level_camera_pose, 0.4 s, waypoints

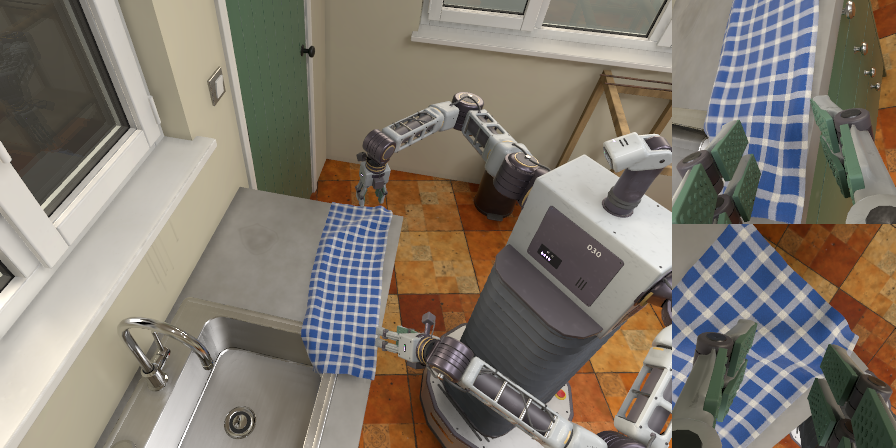R 121 1054 1053, -5 99 9, 96 2 28, 54. L 154 1080 561, -45 68 58, 89 38 24, 54. Camera 2090, 1 75 66, 100 -1 0
R530763513495599509596502528054 L538770390455568558589538524054

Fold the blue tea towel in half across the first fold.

R514760494497600505574499567054 L541765404461573557583501556054
